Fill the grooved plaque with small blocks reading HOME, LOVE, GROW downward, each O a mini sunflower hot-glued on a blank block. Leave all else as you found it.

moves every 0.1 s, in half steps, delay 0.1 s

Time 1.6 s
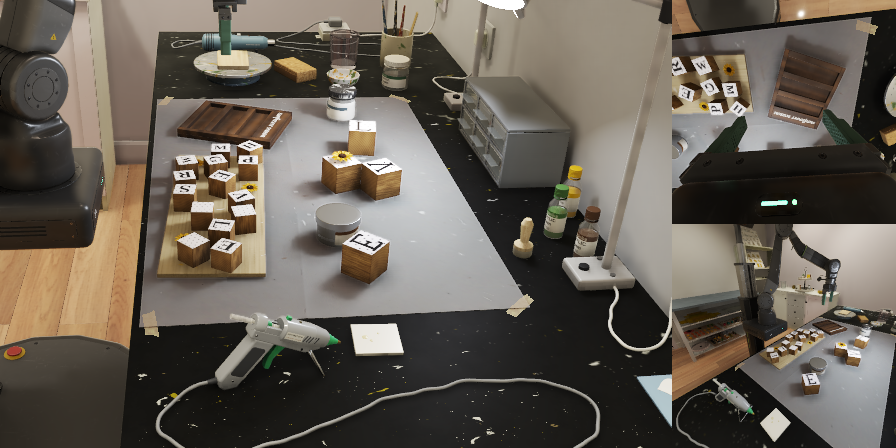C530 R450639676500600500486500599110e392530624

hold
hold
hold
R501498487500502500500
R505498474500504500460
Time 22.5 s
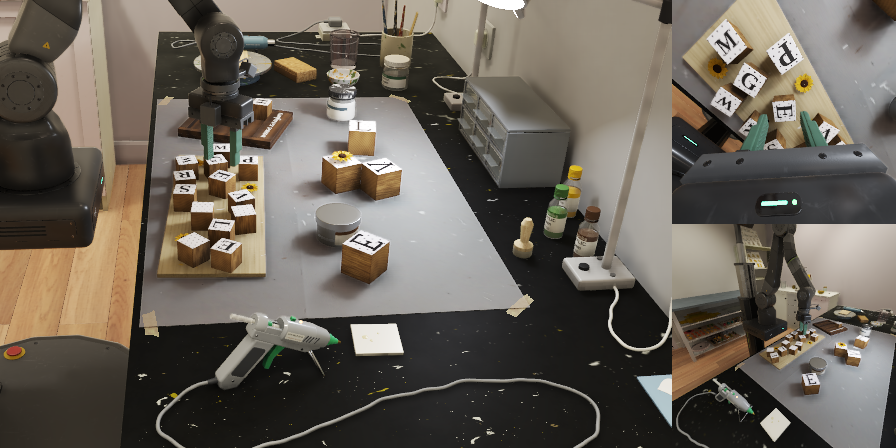C530 R456673607500600500591500458046e411533609

R501526494
R500540496
R498544499
R498538499
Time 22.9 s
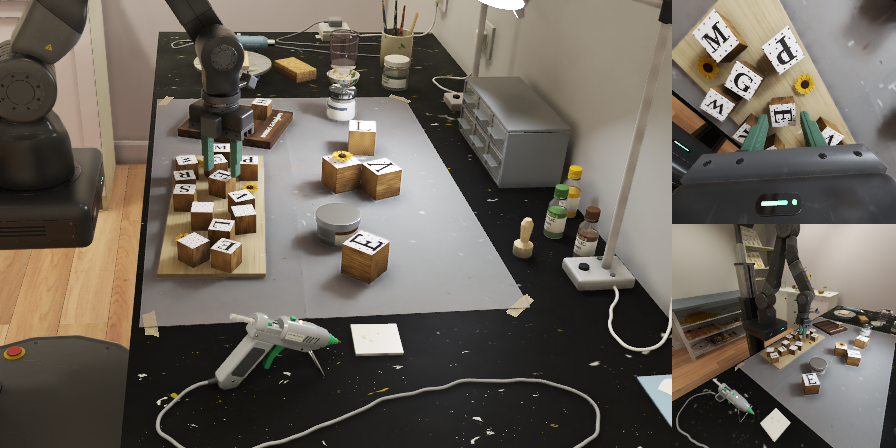C530 R456679606500600500591500458046e417536611

R498526499
R498512499
hold
hold
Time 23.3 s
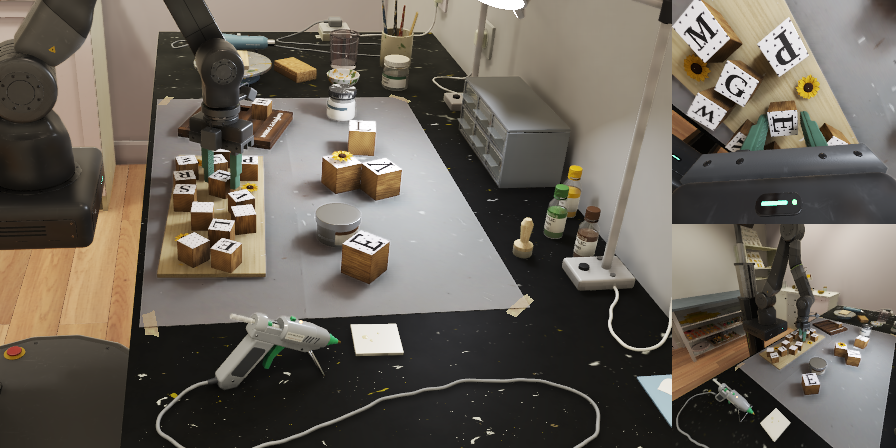C530 R456684606500600500591500458046e423539613

R500500500500500500485
hold
hold
R498498499
hold
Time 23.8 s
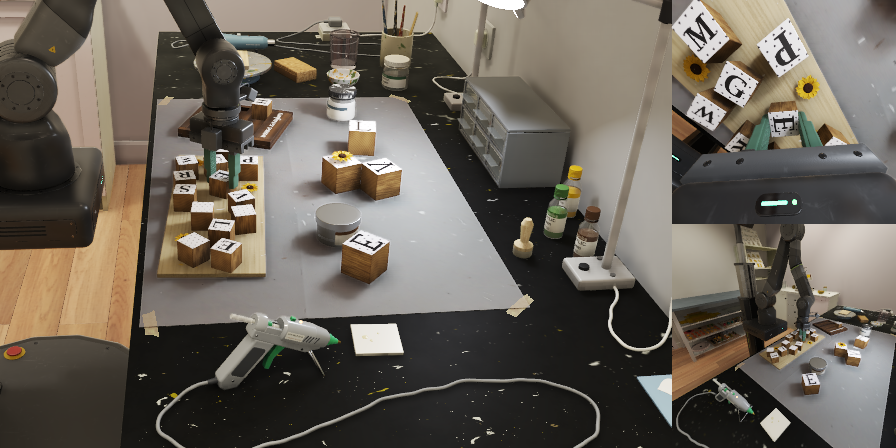C530 R456684606500600500591500458037e423539613

hold
R498498499500500500490
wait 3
R500486500
R500470500
R498452499
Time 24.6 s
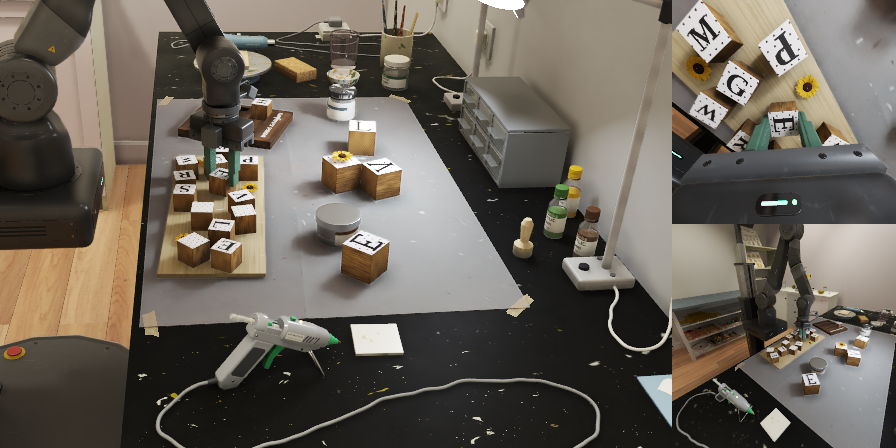C530 R456682606500600500591500458037e422538612

R497440501
R498432510
R500434524500498500500
R504456556500496500500
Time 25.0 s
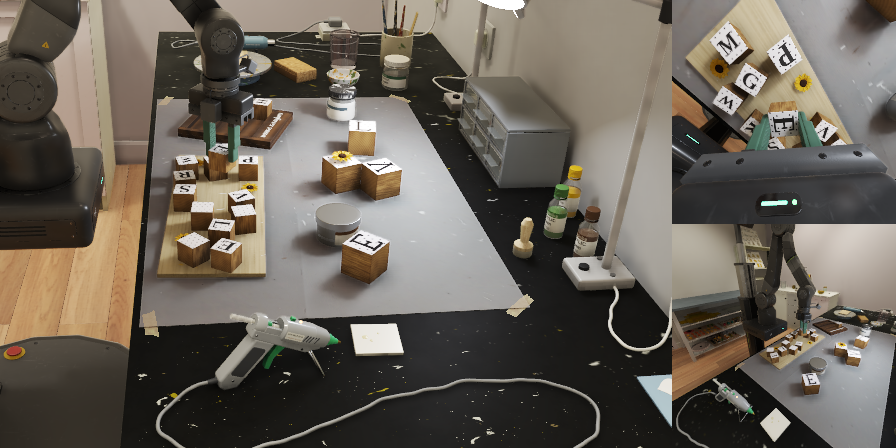C530 R456669608500600500591500458037e409532609

R507482588500492500500
R507496612500490500500
R508500626500490500500
R508500630502488501500
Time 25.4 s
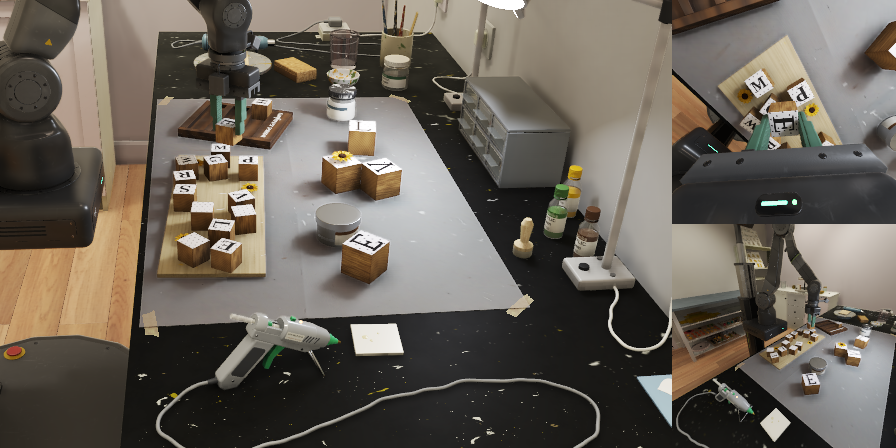C530 R458665628500600499593499463037e404531614

R509500629502488501500
R509500629502488501500
R508500626502488501500
R508502615503490499500
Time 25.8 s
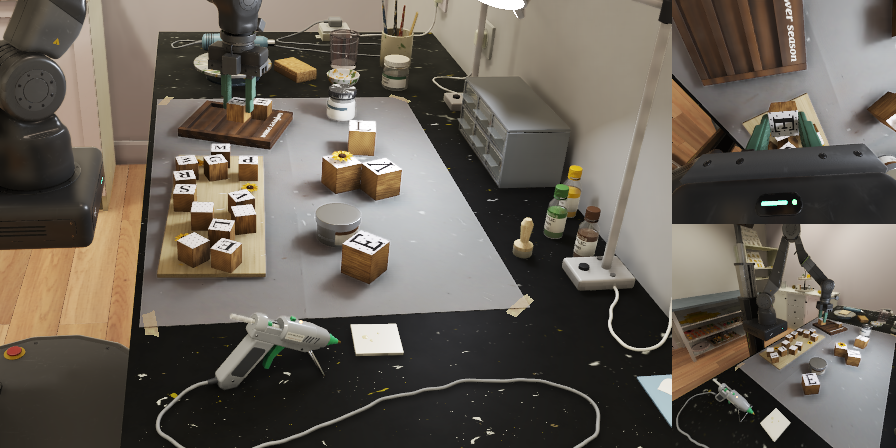C530 R460665656500600499596500472037e406535627

R506508595503492499500
R504524561
R502536529500498500500
R501530507
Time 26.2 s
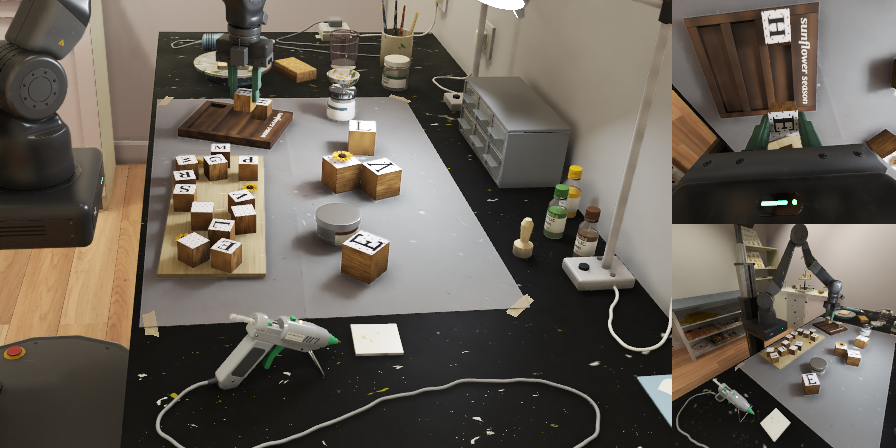C530 R461669674500600500597500476037e409540639

R498518499
R499508497
hold
R499500497
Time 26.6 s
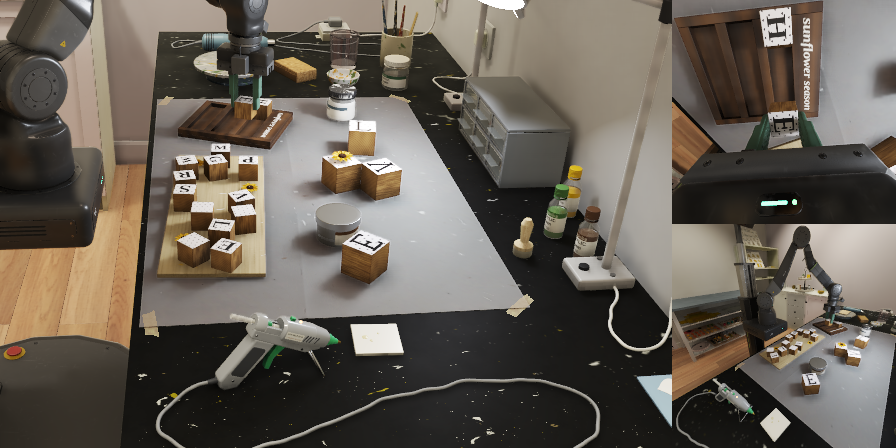C530 R461672675500600500597500477037e411543642

hold
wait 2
R501510498
R501522498502500501500
R501530498504500511500
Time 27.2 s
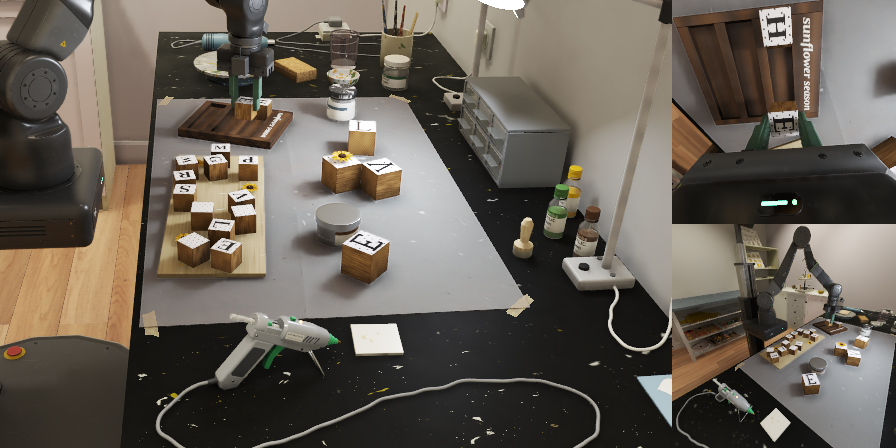C530 R461673675500600500597500477037e411544643

R501532498504500519500
R501528498504500519500
R499518497505500513500
R502508495
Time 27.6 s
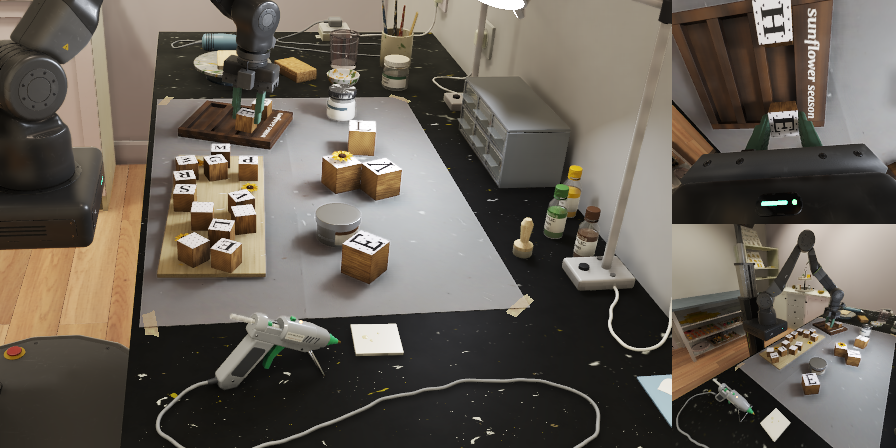C530 R462680675489599502597511477037e418548645

R505504493498500499500
R500504496496500485500
R495506496494500473500
R493506495496500479500
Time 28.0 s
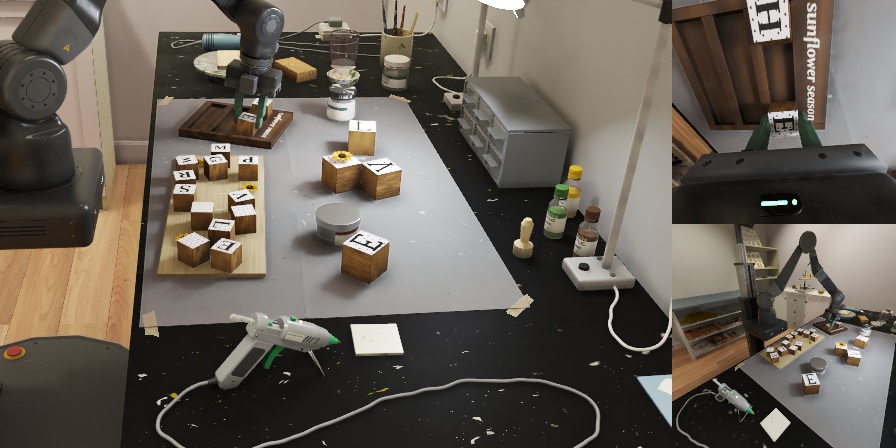C530 R462682674491600502597510477037e419549646

R495506496
R496506494
R496502494500500500510
R497500497500500500509
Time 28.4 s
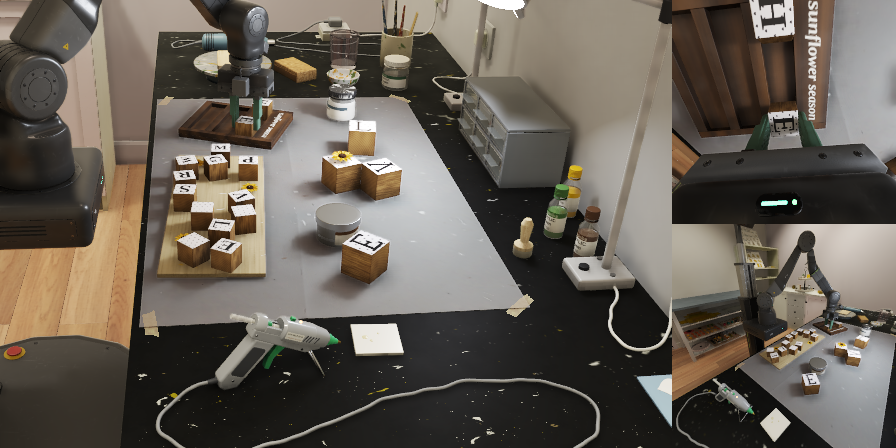C530 R461684674500600501597500477037e416548647

hold
hold
hold
hold
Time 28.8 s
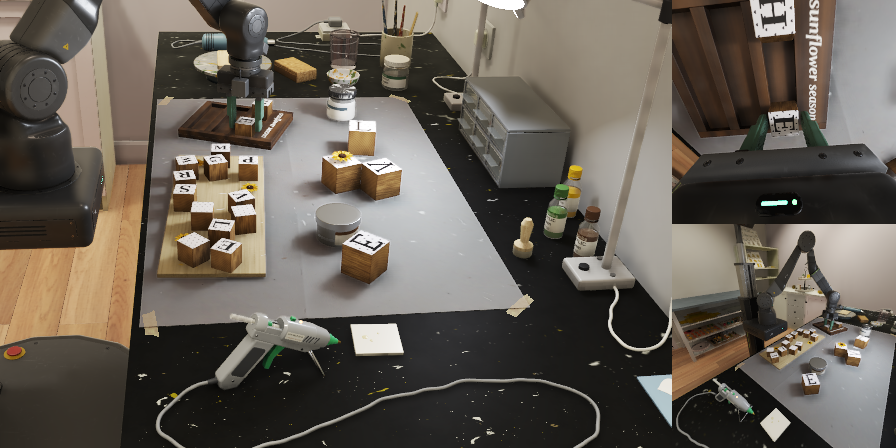C530 R461684673500600500597500477046e416548647

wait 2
R499472497
R500448496
R499436488
R498440475
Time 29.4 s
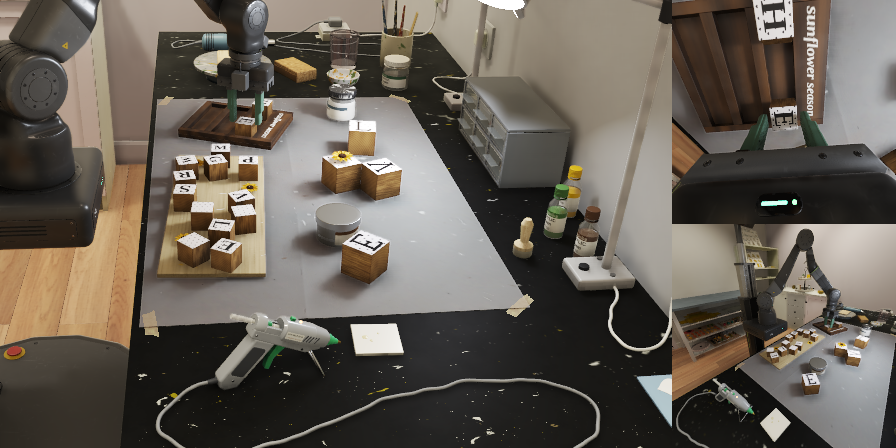C530 R461679673500600501597500477046e414545644

R497460442500498500500
R499482408
R501496384500496500500
R499498373
